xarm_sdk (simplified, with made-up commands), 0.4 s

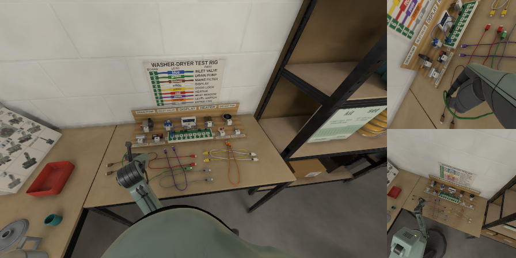R 556 187 966, 64 66 -38, 31 -68 -66, 1, tips 18 43 149, 21 71 150, 8 54 76, -14 51 67. Base. Head -17 46. Camera 106 -24 1547, 67 -20 -72, -29 -96 0
arm.set_servo_cartesian([556.4, 187.1, 965.6, -119.9, -40.2, -23.6])
arm.set_gripper_position(6)
arm.move_thumb(17.6, 42.7, 148.5)
arm.move_index(21.1, 71.1, 150.3)
arm.move_middle(8.4, 54.2, 75.5)
arm.move_ring(-14.3, 51.5, 66.8)
base.move(0.0, 0.0, 0.0)
head.move(-17.0, 45.8)

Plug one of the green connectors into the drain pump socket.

arm.set_servo_cartesian([576.6, 128.8, 953.2, -130.1, -46.5, -31.5])
arm.set_gripper_position(1)
arm.move_thumb(22.5, 68.5, 138.5)
arm.move_index(25.6, 46.5, 140.6)
arm.move_middle(8.3, 53.4, 76.2)
arm.move_ring(-14.3, 51.5, 66.7)
